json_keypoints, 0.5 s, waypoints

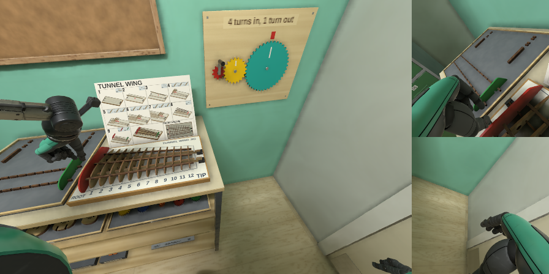R 301 -432 711, 0 0 -100, 100 0 0, 96, tips 15 -12 123, 21 106 124, 4 106 125, -13 107 122, -28 104 102. L 341 537 963, 6 10 -99, 16 -98 -9, 4, tips 15 -33 125, 15 -61 125, 7 -44 74, -10 -40 66, -22 -39 59. Base. Head 15 30. Camera 152 24 1287, 75 23 -62, 26 -96 -4
{"right": {"points": [300.7, -432.1, 831.1, 243.0, -432.3, 711.0, 359.0, -432.4, 711.3], "thumb": [15.0, -12.1, 123.0], "index": [21.1, 105.7, 124.2], "middle": [4.0, 106.3, 125.3], "ring": [-12.5, 106.7, 121.6], "little": [-28.1, 104.4, 102.2]}, "left": {"points": [334.6, 524.8, 1082.1, 343.2, 525.0, 961.8, 339.3, 548.6, 963.9], "thumb": [15.1, -33.1, 124.7], "index": [15.5, -60.9, 125.2], "middle": [6.6, -43.5, 74.0], "ring": [-9.6, -40.2, 66.0], "little": [-21.7, -39.4, 59.3]}, "base": [0.0, 0.0, 0.000], "head": [0.270, 0.531]}

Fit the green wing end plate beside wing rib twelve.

{"right": {"thumb": [14.9, -12.0, 123.1], "index": [21.1, 105.6, 124.3], "ring": [-12.6, 106.7, 121.6]}, "left": {"points": [326.3, 550.2, 1085.5, 332.9, 546.7, 965.1, 343.3, 568.7, 967.5], "thumb": [15.2, -32.9, 124.7], "index": [15.3, -60.9, 125.2], "middle": [6.6, -43.7, 73.3], "ring": [-9.6, -40.2, 66.1], "little": [-21.6, -39.5, 59.0]}, "base": [0.0, -0.1, 0.000]}
